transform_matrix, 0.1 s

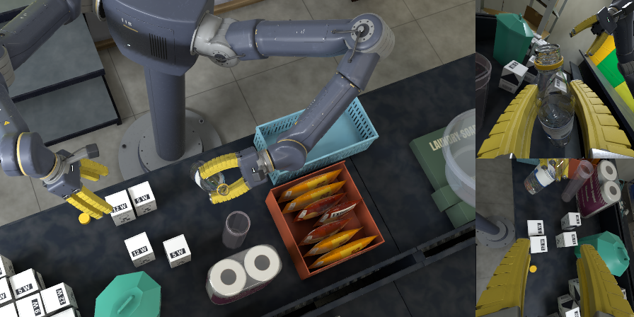R 624 133 255, -12 56 -82, 82 52 24, 84. L 489 348 179, 66 -73 -20, -49 -62 62, 54. Camera 908 470 1500, -37 -5 -93, -35 93 9
right matrix: -0.561 0.818 -0.125 0.624 0.638 0.524 0.564 0.133 0.527 0.237 -0.816 0.255; gripper: 0.084
left matrix: 0.573 -0.491 0.656 0.489 0.303 -0.617 -0.726 0.348 0.761 0.615 -0.205 0.179; gripper: 0.054

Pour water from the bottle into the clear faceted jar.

right matrix: -0.337 0.929 -0.152 0.616 0.623 0.341 0.704 0.156 0.705 0.143 -0.694 0.287; gripper: 0.087
left matrix: 0.640 -0.419 0.644 0.493 0.396 -0.538 -0.744 0.355 0.659 0.731 -0.178 0.185; gripper: 0.046
